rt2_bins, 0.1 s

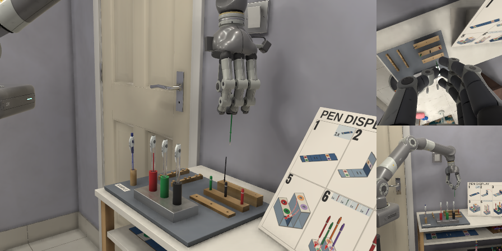R 754 -157 1022, 4 -13 -99, 29 -95 14, 0, tips 0 -12 176, 30 7 177, 0 10 179, -30 9 178. Base. Camera 648 -931 1118, 1 98 -19, 100 0 3

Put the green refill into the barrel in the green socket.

0 114 126 135 128 127 128 255 128 128 128 128 128 128 128 128 128 128 128 128 128 128 128
